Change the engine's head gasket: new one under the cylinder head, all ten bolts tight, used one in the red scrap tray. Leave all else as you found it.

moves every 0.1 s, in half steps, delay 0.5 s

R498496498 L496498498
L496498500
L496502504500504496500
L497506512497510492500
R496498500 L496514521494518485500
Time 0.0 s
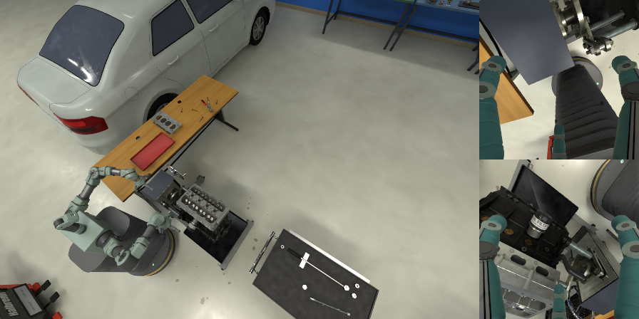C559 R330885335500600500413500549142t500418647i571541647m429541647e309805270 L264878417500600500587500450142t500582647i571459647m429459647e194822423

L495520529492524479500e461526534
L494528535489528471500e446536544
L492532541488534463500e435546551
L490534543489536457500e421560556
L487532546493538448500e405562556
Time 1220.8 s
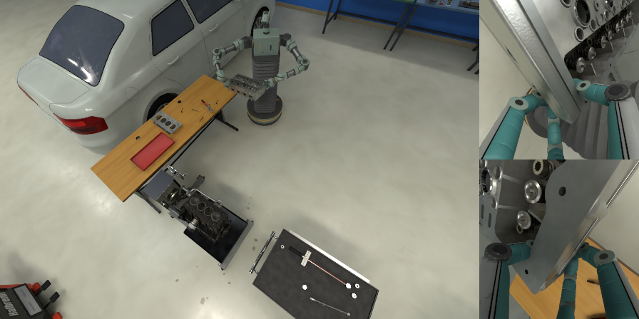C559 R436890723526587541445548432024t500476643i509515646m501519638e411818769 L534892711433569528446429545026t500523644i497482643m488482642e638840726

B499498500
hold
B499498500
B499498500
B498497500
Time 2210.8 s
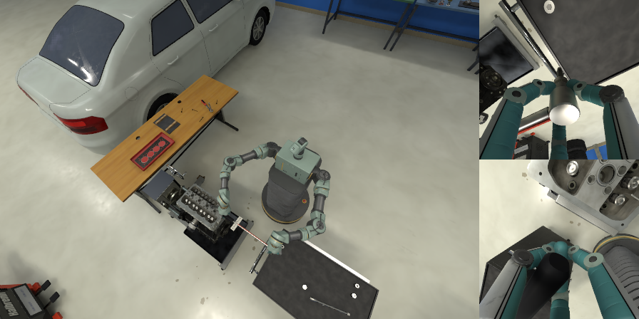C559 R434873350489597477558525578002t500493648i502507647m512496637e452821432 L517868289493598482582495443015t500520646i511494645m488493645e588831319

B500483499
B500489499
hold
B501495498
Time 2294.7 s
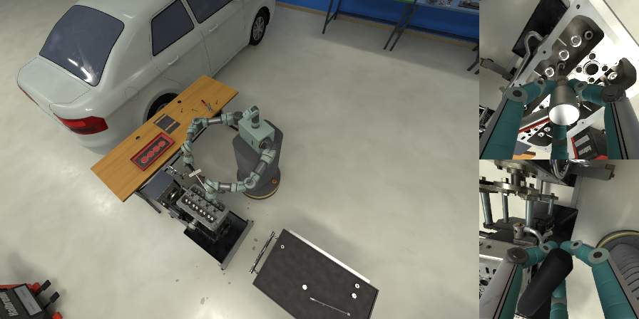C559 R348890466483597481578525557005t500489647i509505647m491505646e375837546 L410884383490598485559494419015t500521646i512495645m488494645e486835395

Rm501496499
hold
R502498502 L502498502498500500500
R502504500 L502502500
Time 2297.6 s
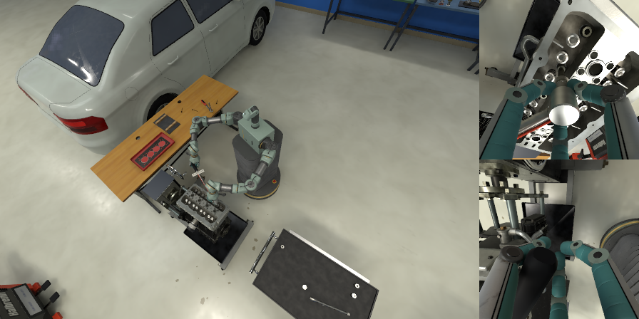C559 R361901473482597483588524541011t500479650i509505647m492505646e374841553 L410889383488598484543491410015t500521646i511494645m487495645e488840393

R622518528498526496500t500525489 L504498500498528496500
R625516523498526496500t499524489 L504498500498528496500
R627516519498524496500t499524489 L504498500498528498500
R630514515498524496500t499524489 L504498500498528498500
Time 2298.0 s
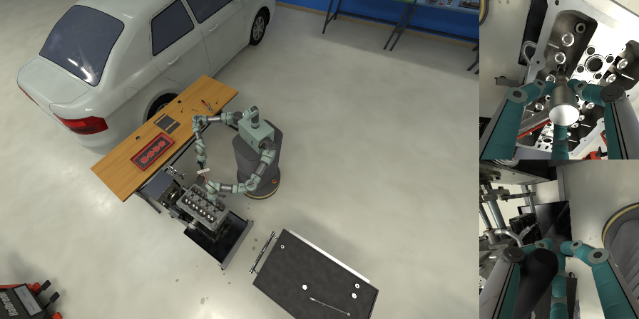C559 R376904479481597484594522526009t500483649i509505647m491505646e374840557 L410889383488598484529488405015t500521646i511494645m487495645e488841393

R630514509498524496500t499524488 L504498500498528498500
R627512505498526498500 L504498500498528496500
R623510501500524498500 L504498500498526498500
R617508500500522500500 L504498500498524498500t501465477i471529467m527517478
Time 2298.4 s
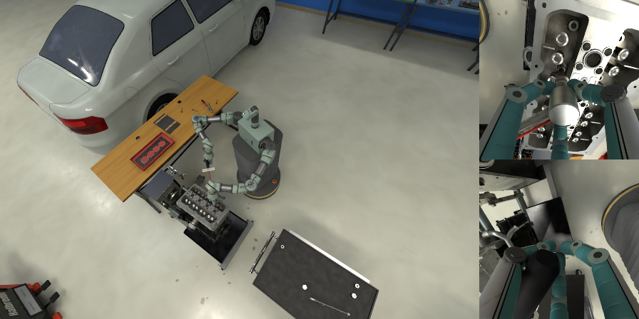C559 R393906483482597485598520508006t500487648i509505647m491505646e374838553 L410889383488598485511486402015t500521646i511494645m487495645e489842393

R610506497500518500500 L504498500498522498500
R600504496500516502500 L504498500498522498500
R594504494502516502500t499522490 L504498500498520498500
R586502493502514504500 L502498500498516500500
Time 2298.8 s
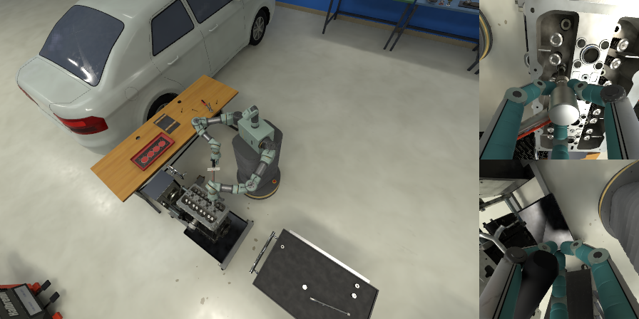C559 R407908483483597485598517495005t500489646i509505647m491505646e375836546 L411889383488598485498485401015t500521646i511494645m487495645e489842393

R582500491502514504500t499521491 L502498500498514500500
R576500492502512504500 L502498500500514500500
R570500493503510506500 L502498500500514500500
R565500491503508506500 L502498500500512500500
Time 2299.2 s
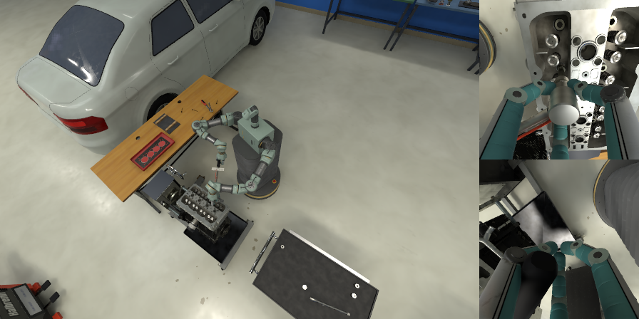C559 R421910482484598486598514483005t500489646i509505647m491505646e379834532 L411889382488598485485484403015t500521646i511494645m487495645e489843393

R561498492503508506500 L504498500498510500500t501465477i472530468m528516478
R553498492
Lt501465477i471530467
hold
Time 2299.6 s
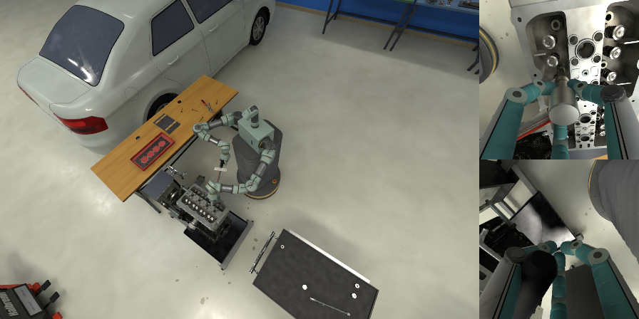C559 R428910481485598486596512476006t500488647i509505647m491505646e381833525 L411889382488598486479483404015t500521646i511494645m487495645e489844393

R506496499500500500500 L508494499500500500500
hold
hold
Lt501465477m529516477
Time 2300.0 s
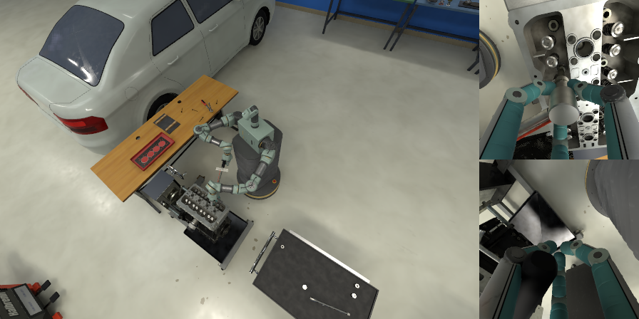C559 R432911480485598486596511473006t500488647i509505647m491505646e383832520 L411889382488598485475483405015t500521646i511494645m487495645e489844393

hold
hold
R499492506508488515500t499517492 L502496500500492502500
R469488515510478521500 L498496502500482504500
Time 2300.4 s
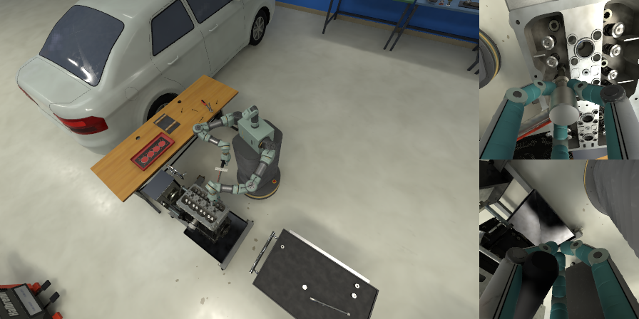C559 R429911481489598485596507473003t500492646i509505647m491505646e381834525 L411889382488598485476483405015t500521646i510494645m487495645e489844393

R444480518510472521500 L498494502502476504500
R439472516508474515500t499514493 L498492504502476502500
R455460515505482512500t499511494m500499500 L500486504502484500500
R479452512t499508495 L503480506t501465477i471529468m529517477
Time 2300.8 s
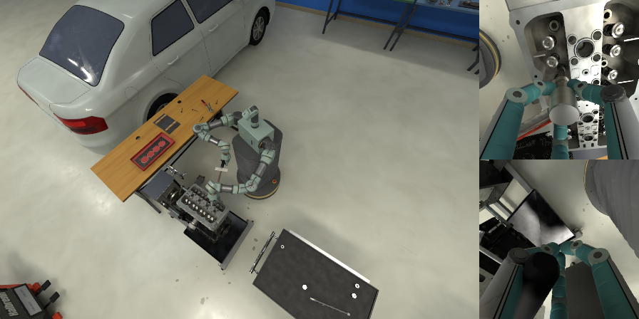C559 R429911481488598485596507473003t500492646i509505647m491505646e381834525 L411889382488598486476483405015t500521646i510494645m487495645e489844393

R499452510t500506496e505464506 L504472504
R505454508t500504497 L505468506498498500500
R491454507500496504500t500502497m500496499 L507466505498494502500
R471454509500490502500t500501498m501495499 L505460508500490502500
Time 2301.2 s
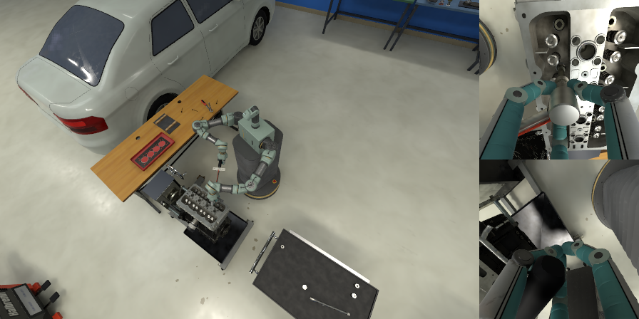C559 R419908483483598487598515488001t500498644i509507647m491508647e378833533 L411888382489598486489484402015t500521646i511495645m488494645e488843394

R449454509500486502500t500500498 L505458508500486502500
R437454511502482502500t500499499m501495499 L503458508500482502500
R426454508502480504500t500499500m501495499 L505462508500480502500
R418452503502476504500t500499500 L505464508500476504500
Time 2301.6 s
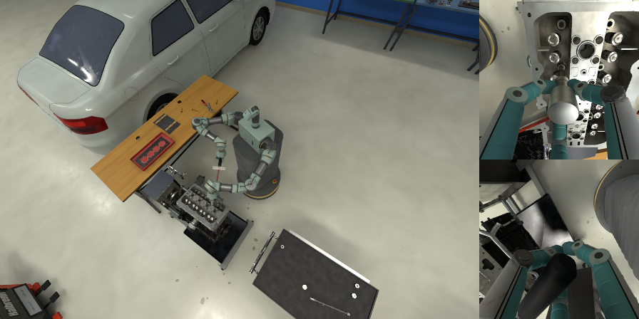C559 R418901484481597487598518491002t500498644i509507647m491508647e378826536 L411885383490598485491485402015t500521646i512495646m489494645e487840394

R407456498503474506500t500499501 L505470506500474504500
R398460491503470506500 L504474504503470506500
R387468482503468506500t500500501m501496499 L502484504503468506500
R381472474503466506500t499500500 L502490502503466506500t501465477i470528467m527518477
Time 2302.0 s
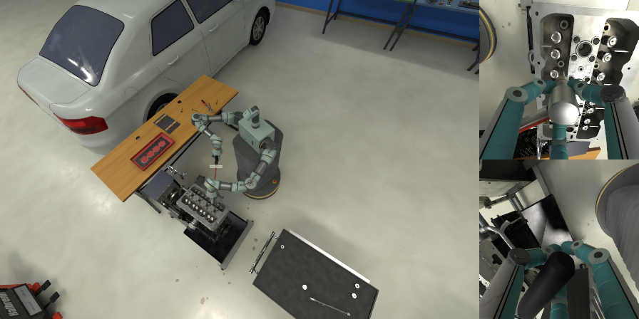C559 R409894486481597487598519500003t500494644i509506647m491506647e377823545 L411879384489598485500485401015t500521646i512495646m489494645e487836395

R378474467503464506500 L502494502503466506500
R379474458503464506500 L502494504503466506500
R382472452503464506500 L502494504503464506500
R386472446503464508500 L502494502503464506500
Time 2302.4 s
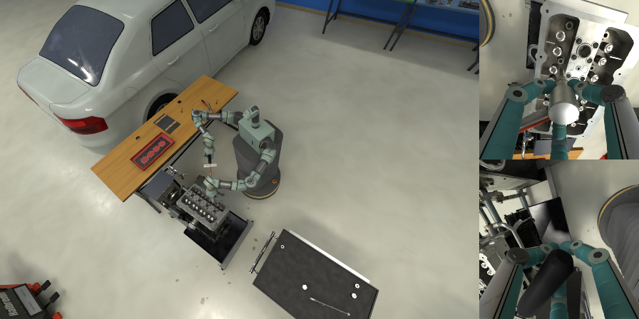C559 R392887485480597486596522516004t500491646i509505647m491505647e376824557 L411875385489598485517487402015t500521646i512495646m489494645e487832395

R391472439501464508500 L502494502503464506500
R401472438501466508500m501497499 L502494500502468504500
R422476446501472506500 L502494502502474504500
R447480459500480504500 L502494502502482502500
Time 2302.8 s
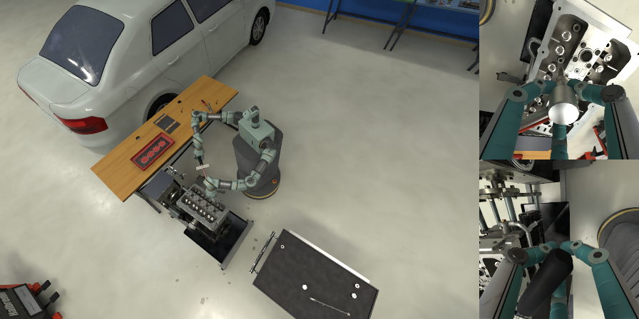C559 R371884479481597484590523537004t500490646i509505647m491505647e375829559 L411874385489598485537490408015t500521646i512495646m489494645e487830395

R467484471500486504500 L504494502500488502500
R478486480500490504500t500502500 L506494501500490500500
R487488489
hold
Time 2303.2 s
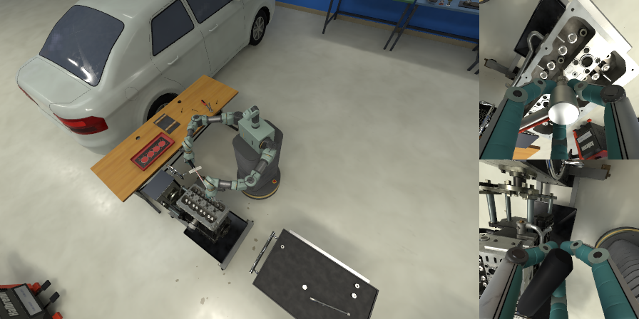C559 R351880468482597482580525555004t500490646i509505647m491505647e375833550 L411874385489598485556494418015t500521646i512495646m489494645e487829395

R502492500
Rm501497499 Lt501465477i469527467m526519478
hold
Rt500502499
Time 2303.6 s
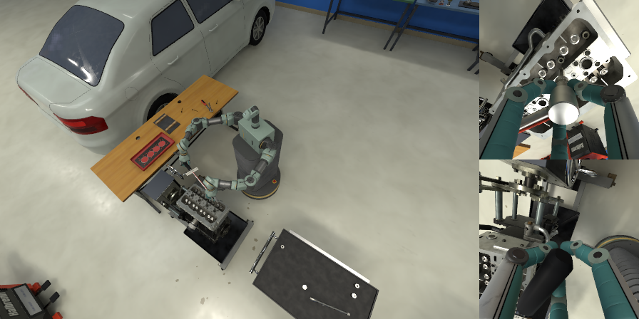C559 R344879463482597481574526563005t500489647i509505647m491505647e376833541 L411874385489598485563495423015t500521646i512495646m489494645e487828395

Rt500502498m501497499 B501500500
B502501500
B504501500
Rt500502499 B505502500
B507502500
B508503500
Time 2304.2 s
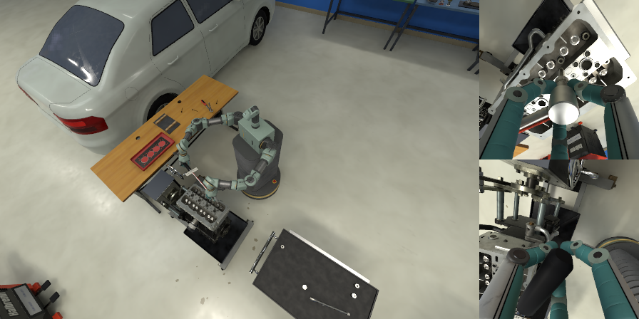C559 R344878462482596481573526563005t500490647i509505647m491505647e376833540 L411874384489598485563495423015t500521646i512495646m488494645e487828395

Rt500503499 B509503500
B509503500
B510503500
B511504501
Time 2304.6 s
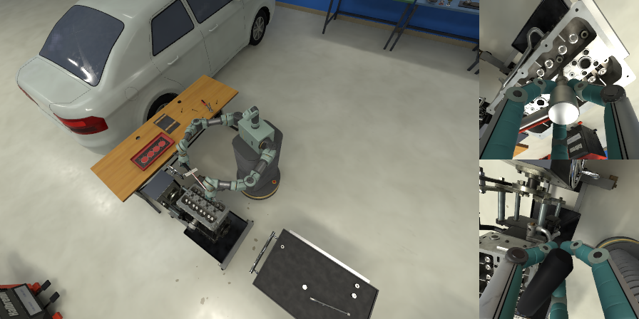C559 R343878461482596481574526562005t500490646i509505647m491505647e376833539 L410874383489598485563495423015t500521646i512495646m488494645e486828394

B511504501
B510503500
Rm501497498 B510503500
B510503500
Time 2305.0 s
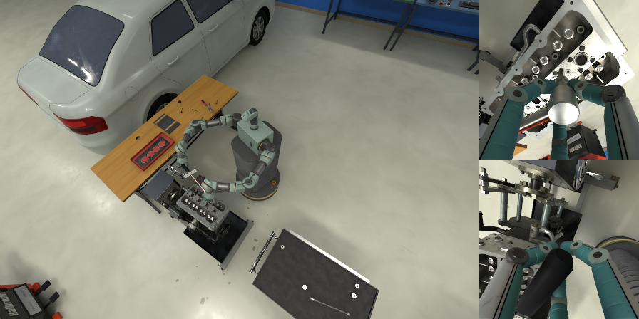C559 R341878457482596481574526563004t500490646i509505647m491505647e373833536 L407874379489598485563495423015t500521646i512495646m488494645e484828390

B509503500
Rm500497499 B507503500
B506502500
Rt500501500 B505502500
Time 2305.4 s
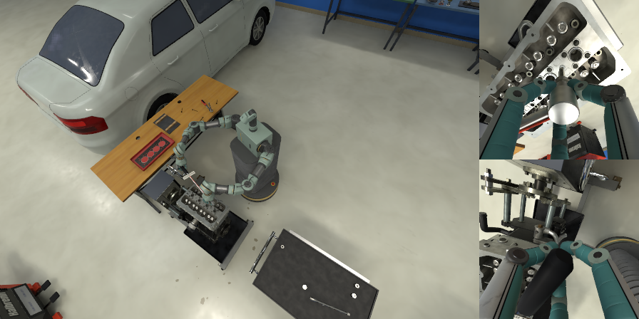C559 R338879454482597481573526563004t500490646i509505647m491505647e371833532 L405874376489598485564495423015t500521646i512495646m488494645e482828388

B504501500
Rm500496500
hold
L502494504 B502501500
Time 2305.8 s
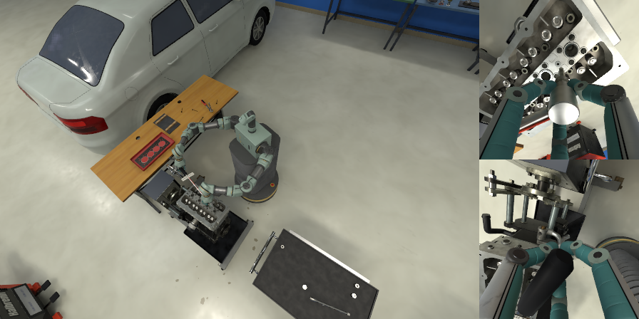C559 R336879451482596481573526563004t500490646i509505647m491506646e369833529 L403874373490598485564495423015t500521646i512495646m488494645e480828384

B505502501
Rt500502499 B507502501
B508503500
B509503500
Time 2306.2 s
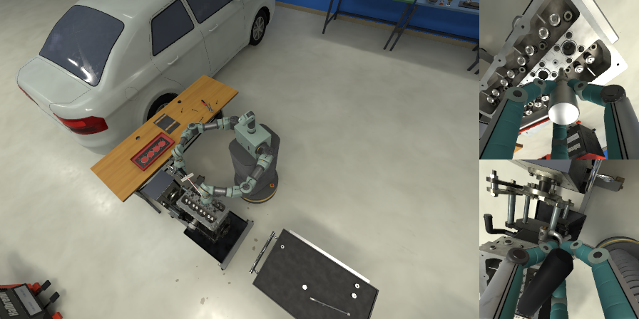C559 R336878450482596481573526563005t500490647i509505647m491506647e368833528 L403874372490598485564495423015t500521646i512495646m488494645e479828383

Rt500502498 B510504500
B510503501
B508503500
Rt500503499 B506502500
